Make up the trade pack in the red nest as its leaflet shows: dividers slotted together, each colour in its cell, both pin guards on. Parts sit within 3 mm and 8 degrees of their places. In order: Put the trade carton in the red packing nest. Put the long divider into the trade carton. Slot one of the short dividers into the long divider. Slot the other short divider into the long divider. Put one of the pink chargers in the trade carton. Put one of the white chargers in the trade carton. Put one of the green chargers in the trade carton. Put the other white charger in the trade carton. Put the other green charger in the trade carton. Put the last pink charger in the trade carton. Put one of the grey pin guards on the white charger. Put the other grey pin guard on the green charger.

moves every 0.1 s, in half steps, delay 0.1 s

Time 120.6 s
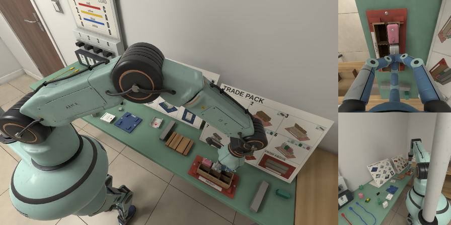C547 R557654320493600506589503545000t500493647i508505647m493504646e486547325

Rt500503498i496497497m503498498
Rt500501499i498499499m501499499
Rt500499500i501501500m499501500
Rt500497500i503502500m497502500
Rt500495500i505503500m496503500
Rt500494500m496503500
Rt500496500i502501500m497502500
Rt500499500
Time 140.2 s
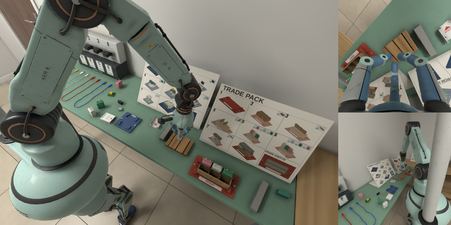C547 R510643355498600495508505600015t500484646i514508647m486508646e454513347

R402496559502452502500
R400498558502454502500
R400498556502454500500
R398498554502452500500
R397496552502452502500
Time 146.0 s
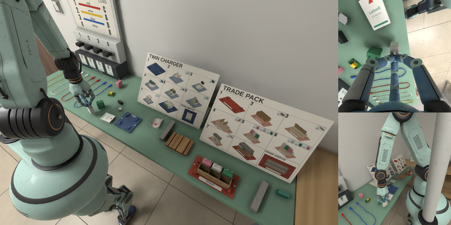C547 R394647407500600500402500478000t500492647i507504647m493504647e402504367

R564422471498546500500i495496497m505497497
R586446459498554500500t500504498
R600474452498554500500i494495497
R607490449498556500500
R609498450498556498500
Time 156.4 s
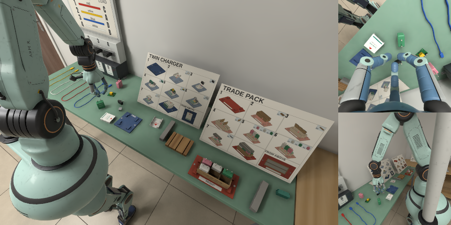C547 R407642420501600499511501599015t500484647i513508647m486508647e407507372

R487518512
R497514503
R500508502
hold
hold
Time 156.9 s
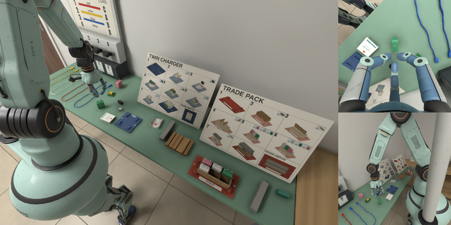C547 R405645422500600500510500599015t500484647i513508647m486508647e406509375

hold
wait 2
R502514500500496500500
R502528502500494500500
R499538504500492500500
R500542502500492500500
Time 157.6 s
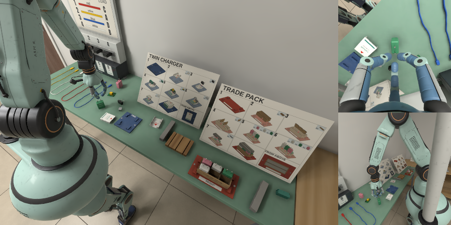C547 R405650422500600499506501600015t500484647i513508647m486508647e407511380

R500536500
R500524500
R500512498
R500506500
hold
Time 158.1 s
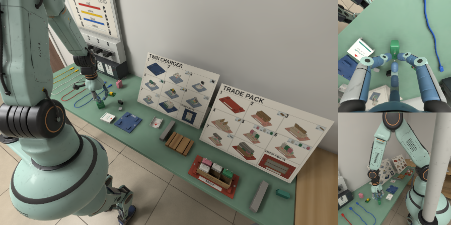C547 R405656422500600500504500600015t500484647i513508647m486508647e407515385

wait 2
Rt500506500i494497500m504497500
hold
Rt500506500i494497499m505497500
Rt500506500i494496499m505497500
Rt500506500m505497500
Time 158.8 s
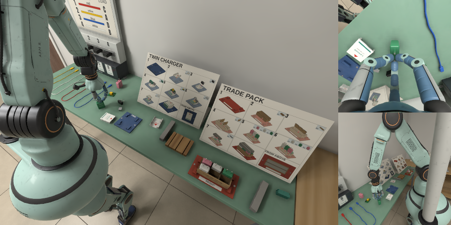C547 R405656422500600500504500600004t500490647i508505647m491505647e407515385

Rt500501499i499499499m505497499
Rt500504497i495497496m504498497
Rt500505497i494496496m504498497
hold
Rt500504498i495496497
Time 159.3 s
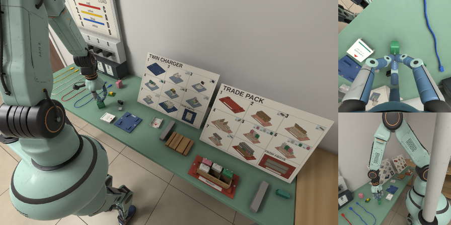C547 R405656422500600500504500600000t500492647i507505647m493504647e407515385

hold
hold
R500486500
R500468498
R505446497
R512430490500504500500
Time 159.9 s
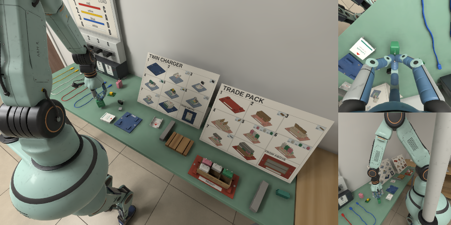C547 R405650422500600500504500600000t500492647i507504647m493504647e407511379

R536428473500510500500
R563438456500514500500t500505498
R582460442498518502500i494495497m505497497
R590480435498518502500i494495496
R594492434498518500500
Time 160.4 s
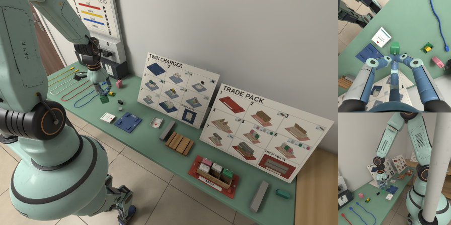C547 R423636409498600500518500598000t500492647i507504647m493504646e412502360

R594498432498518498500t500505497
R594500432498518500500
R592500432498518500500
R592500432498518498500
R594500432498516498500
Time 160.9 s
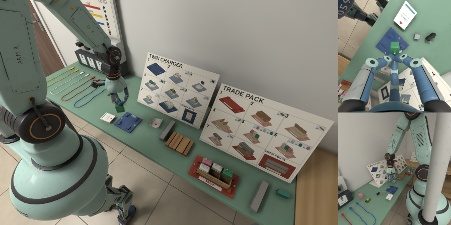C547 R448635391498600500534500594000t500492647i507504647m493504646e419501352

R594500432498516500500
R596500433498518500500
R596500433498518500500
R594500432498518500500
R594500432497518497500
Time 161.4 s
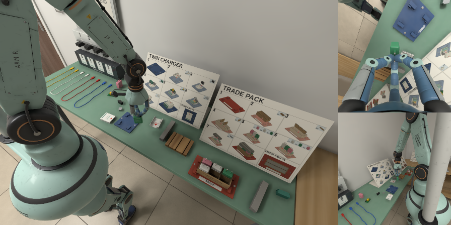C547 R474635372496600501549501587000t500492647i507504647m493504646e430502347

R596500433497518497500
R596500435498518500500
R596500433498518500500
R597502431498516500500
R594502432498516500500
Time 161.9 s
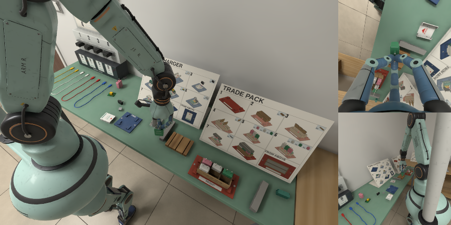C547 R500634353496600501563502578000t500492647i507504647m493504646e445507342

R596500433498518500500
R596500433498518498500
R595500430498518498500
R594500432500518500500
R594502434500518500500
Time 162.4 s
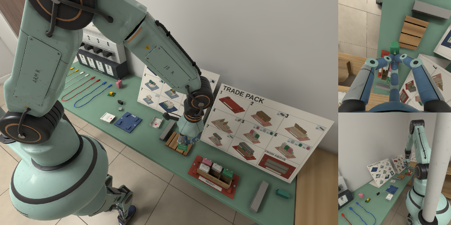C547 R526634334495600502575502566000t500492647i507504647m493504646e461517334

R594502432498518500500
R594502432498516500500
R592506436500516498500
R574512448500514498500
R554516460498510498500
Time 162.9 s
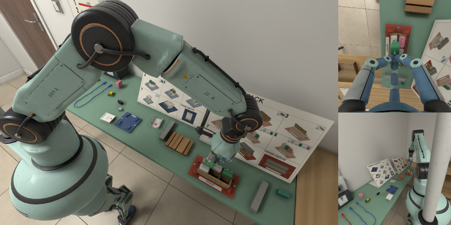C547 R550636317495600502584503554000t500492647i507504647m493504646e477532325

R527520481498506498500i495494497m504498498
R507522495i496495497m503499498
R500514500t500504498
R500508500
Rm502498499
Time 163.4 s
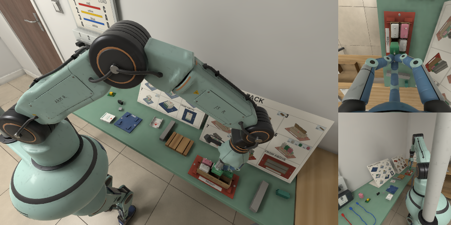C547 R553640314496600502586503552000t500492647i507504647m493504646e480536323

hold
R500500502
hold
R500500500
hold
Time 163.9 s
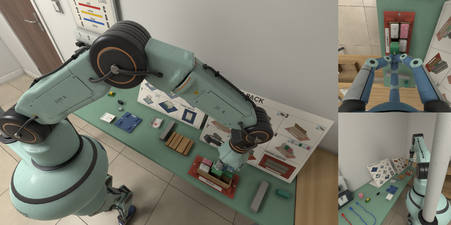C547 R553640314496600502586503552000t500492647i507504647m492504647e480536324

hold
R498504500500504502500
R496506501501506504500
R498510502502506502500
R500516500
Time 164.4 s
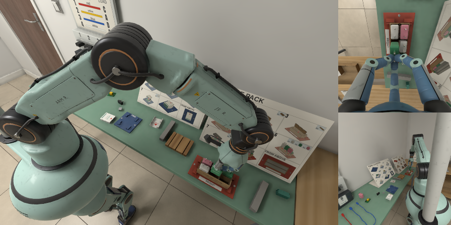C547 R553641314494600503587504549000t500492647i507504647m492504647e480538323

R500522500
R500528502
R500530502
R498528500
R500524498
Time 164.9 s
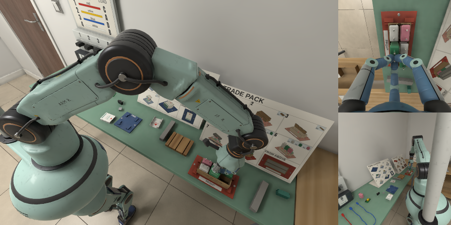C547 R553649315494600503587504548000t500492647i507504647m492504647e482541323

R500524500
R500520500
R500516500
R500510500
R500506500
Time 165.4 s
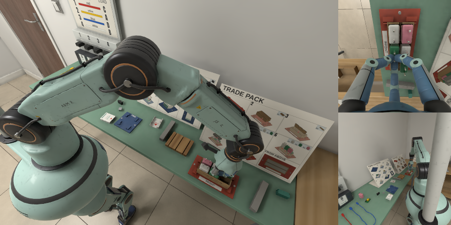C547 R553654314494600503587504548000t500492647i507504647m492504647e484543323

hold
R500502500
hold
hold
hold
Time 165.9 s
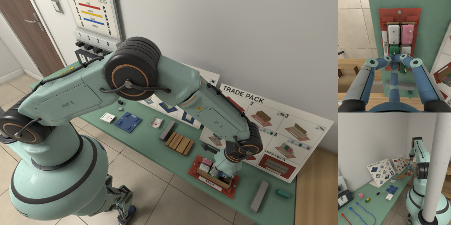C547 R553654315494600503587504548000t500492647i507504647m492504647e484544323

hold
Rt500502499i497498499m502499499
Rt500499500i499500500m501500500
Rt500498500i502501500m498501500
Rt500496500i504502500m496502500
Rt500496500i504502500m495503500
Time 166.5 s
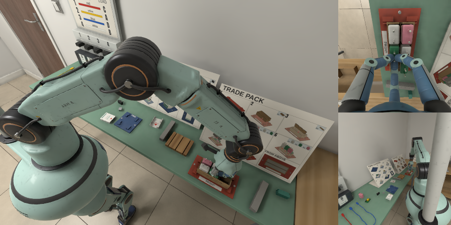C547 R553654315494600503587504548004t500489647i508505647m491505647e484544323

Ri504502500m497502500
hold
Ri503501500
R500498500
R500494500i502501500
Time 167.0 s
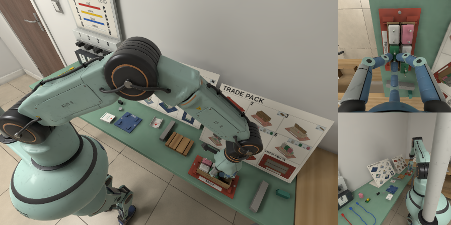C547 R553654314494600503587504548011t500486647i512507647m488507647e484544323

R500488500
R500482500i499500500
R500480500i499500500
R500484500
R500490500
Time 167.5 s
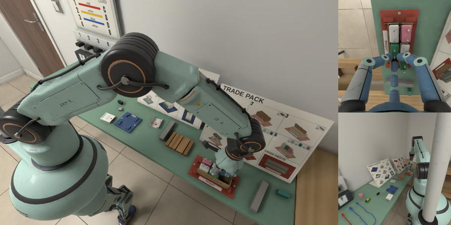C547 R553650314495600503587503548011t500486647i512507647m488507647e483541323

R500494500
hold
R500498500
hold
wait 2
R494490507500498500500t500498500i502501500m498501500
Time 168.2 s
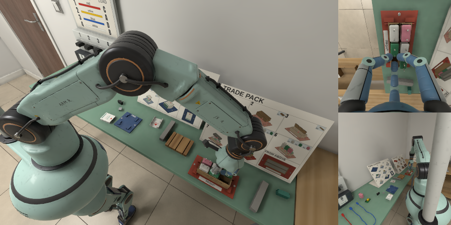C547 R553649314494600503587504548011t500486647i512507647m488507647e482541323

R486478516500494500500
R470476536500488500500i501501500
R453482557500482500500
R437488576500476500500
R426492586500472500500
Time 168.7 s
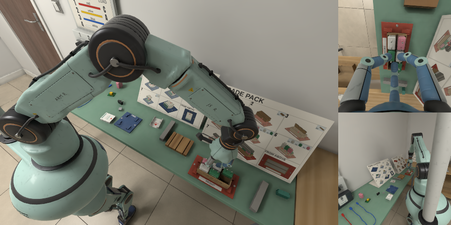C547 R545644324495600502582503558015t500484647i514508647m486508647e475530330

R423494592500470500500
R421496593500470500500
R421496593500472500500
R423496592500472500500
R423496590502470500500
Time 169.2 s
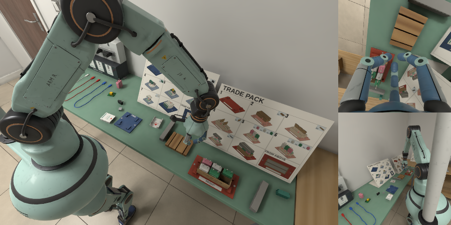C547 R523643350496600500563503578015t500484647i514508647m486508647e462519344

R423498592502470502500
R423498592502472502500
R423496590502472500500
R423496592502470500500
R423498592500470500500
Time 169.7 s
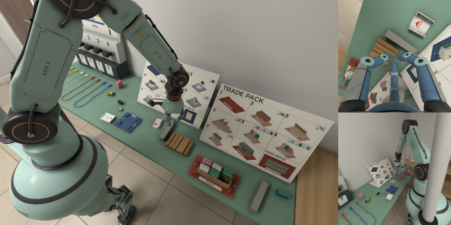C547 R502642375496600499539502592015t500484647i514508647m486508647e450513355

R423498592502472500500
R423496592502472500500
R423496592502472500500
R423496592502470500500
R425498592502470500500
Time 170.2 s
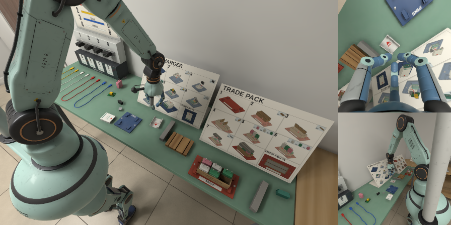C547 R480641401498600498512502599015t500484647i514508647m486508647e439512366

R425498592502472500500
R423498592502472500500
R423496594502470500500
R425496594502470500500
R425498592502472502500
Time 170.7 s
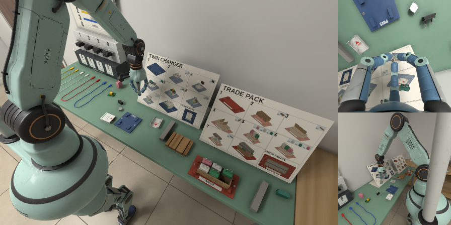C547 R459640427499600498483502599015t500484647i514508647m486508647e429514377

R425498592503472503500
R423496592504470501500
R423496594502470500500
R425498592502472500500
R425500592502472500500
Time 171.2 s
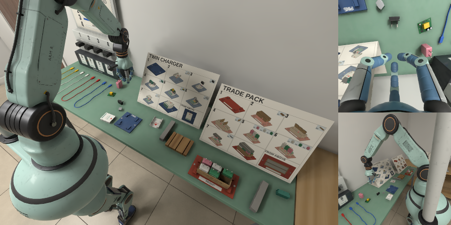C547 R438639452500600499457501590015t500484647i514508647m486508647e420521390

R426502588502472500500
R437506574502476500500
R456512554502482500500
R475516529502490500500
R489518512502496500500
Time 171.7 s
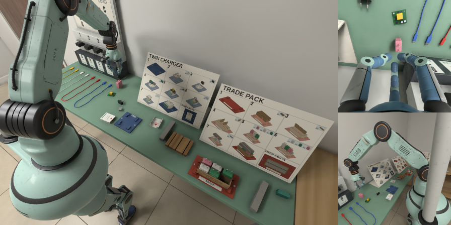C547 R421641472500600499438501579015t500484647i514508647m486508647e413531400

R497514503
R500508500
hold
hold
hold
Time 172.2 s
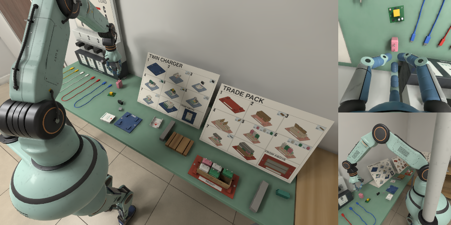C547 R421644473500600500438500578015t500484647i514508647m486508647e413532401

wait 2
R502516502
R501532504
R501542504502502500500
R502546502
R500540500500502500500
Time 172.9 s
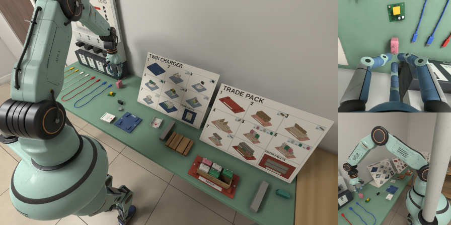C547 R421651473500600500438500579015t500484647i514508647m486508647e414536405

R500526500
R500514500
R500506500
hold
hold
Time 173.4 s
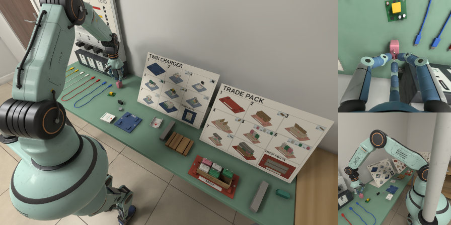C547 R421656473500600500439500579015t500484647i514508647m486508647e414538406

hold
Rt500506499i496497500m505498500
hold
Rt500506500i496497500m505498500
Rt500504500i495497500m505497500
Rt500505500i495498500m505497500
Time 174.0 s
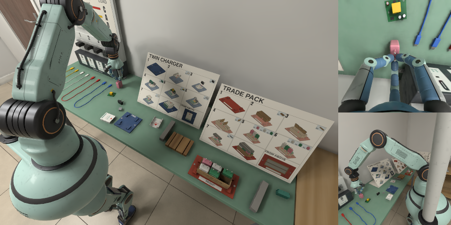C547 R421656473500600500439500579003t500491647i509505647m492505647e414538406

Rt500501500i497499500m505497500
R500502500t500503498i496497497m503498497
Rt500504497i495496496m504497496
Rt500504498m503498497
Rm503499498
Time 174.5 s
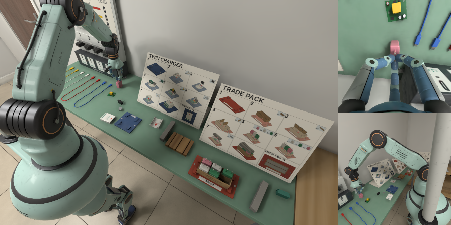C547 R421656473500600500439500579000t500492647i508505647m493504646e414538406

Ri496497498
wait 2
R500484500
R500466498
R503442497500502500500
R508424490500508502500
R527416469500516502500
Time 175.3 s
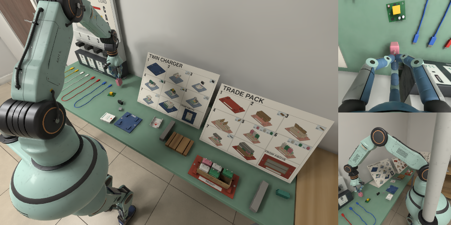C547 R421647473500600500440500580000t500492647i508505647m494504646e414532401

R549422445498522500500
R565446426498526500500
R575472416498528502500i495496497
R580490411498528502500t500504498
R581498409498526500500i494495496m503498498
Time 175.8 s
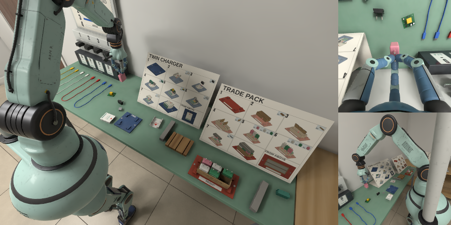C547 R437632455499600500459499591000t500492647i508505647m494504646e421517385

R579500407498526500500
R579500409498528500500
R579500409498528500500
R581502409498526500500
R579502409498526500500
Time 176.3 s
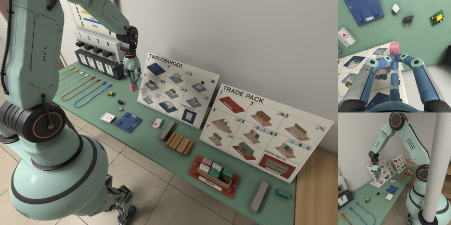C547 R459632429498600500484499599000t500492646i508504646m494504646e429511372

R579500410498526500500
R581500409498528500500
R580500411498526500500
R580500411496526499500
R581502409496528499500
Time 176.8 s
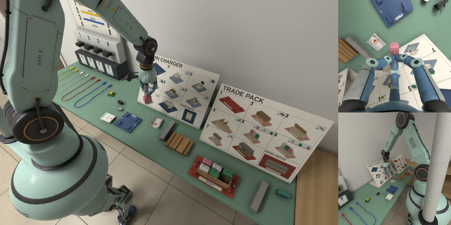C547 R481632404497600500510500600000t500492646i508504646m493504646e437509361

R579502410498528500500
R581500409498526500500
R581500409498526500500
R583502409498526500500
R580502411498526500500
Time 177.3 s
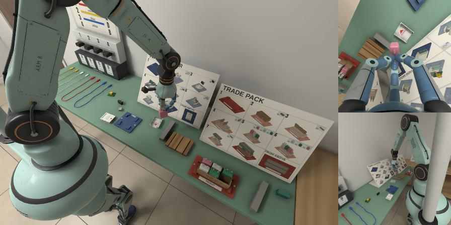C547 R503633378496600500535501594000t500492646i508504646m493504646e448511352

R581500409498528500500
R583500407498528500500
R581502409498526500500
R580502411498526500500
R582500411498526500500
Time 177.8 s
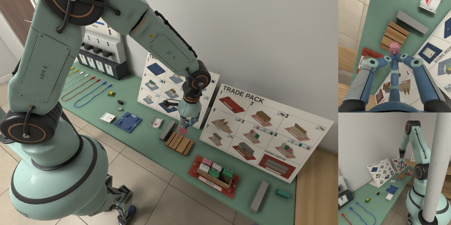C547 R525633353496600501558502582000t500492646i508504646m494504646e461518341

R580500411498526500500
R581502407500528500500
R581502409500528500500t500505497i495495497m503498499
R581502409498526500500
R581506409498526500500
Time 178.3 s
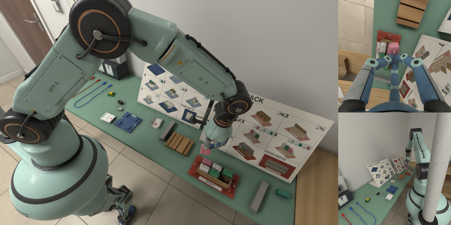C547 R548633328495600502577503564000t500493646i508504647m493504646e476531329

R576512414498526498500
R560522431498522498500
R540530455500516498500
R521532480500510498500
R508526493
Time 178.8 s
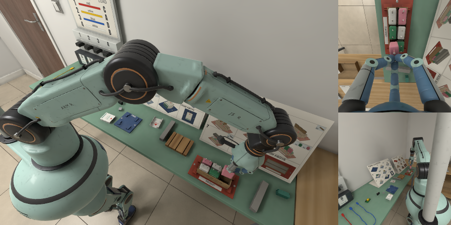C547 R564639309495600503588503547000t500493646i508504647m494504646e486547320

R500516500t500503498i496496497m502499499
hold
R500502502
hold
R500502500
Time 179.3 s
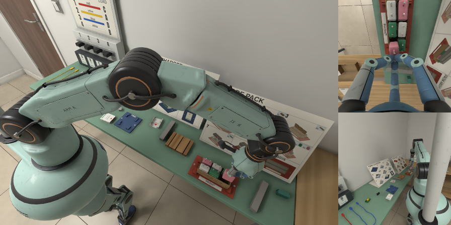C547 R564642309496600503588502547000t500492646i508504646m494504646e486548320

hold
hold
hold
R498500498500502500500
R497502495502504500500
